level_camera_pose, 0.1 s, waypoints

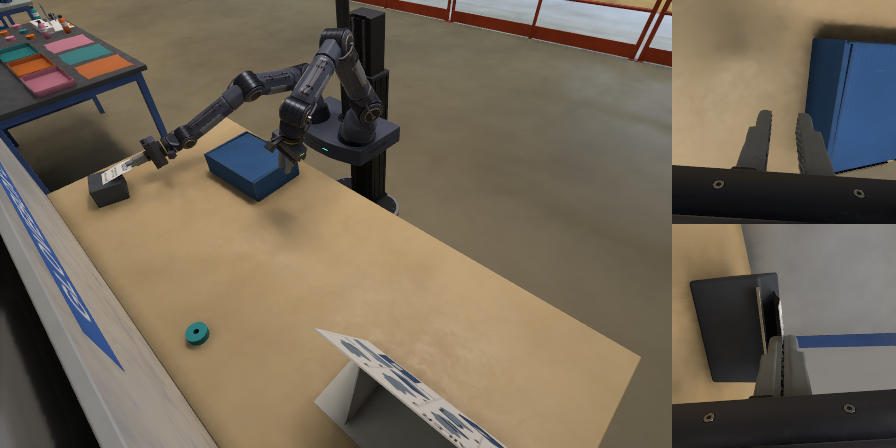R -813 775 1150, -82 12 -56, -10 -99 -6, 0. L -211 714 998, -29 94 18, -68 -34 65, 20. Base. Camera 1675, -4 70 71, 100 6 0
R297694538418512444490401494000 L447678499471594518432466565020 B500500500

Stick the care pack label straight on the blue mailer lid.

R297694538418511444490401494000 B499500500
